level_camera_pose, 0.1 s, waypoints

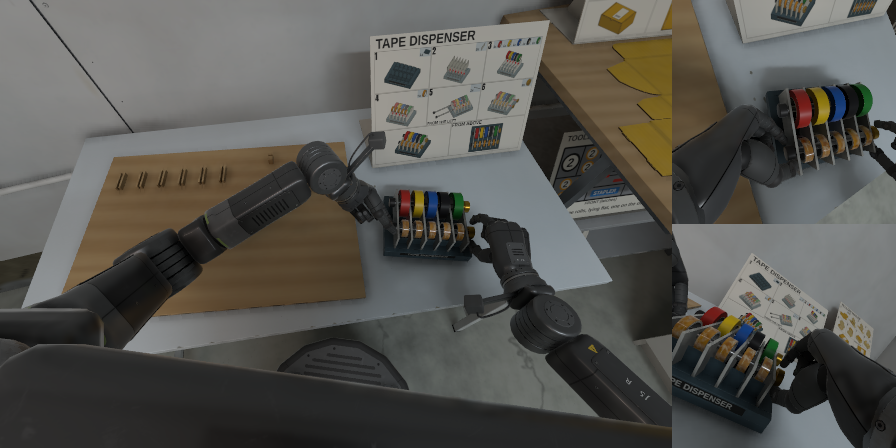R 287 555 300, -10 77 63, 6 -63 78, 18, tips 15 24 124, 15 70 125, 7 43 72, -10 39 63, -21 39 56. L 114 558 322, 63 58 -51, -6 -62 -78, 14, tips 15 -26 124, 15 -68 126, 6 -43 71, -10 -40 62, -21 -40 56. Base. Head 7 58. Camera 622, -1 86 50, 100 1 0
R572639325490577563506437578018t500500500i500500500m500500500r500500500l500500500 L528639331563558449494438422014t500500500i500500500m500500500r500500500l500500500 B500500500 E500500

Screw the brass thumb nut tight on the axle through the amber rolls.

R572639325491576565506436576017t500501500i500499499m500501503r500501503l500500503 L528640330563557448494436423014t500499500i500501500m500499503r500500503l500500502 E499500
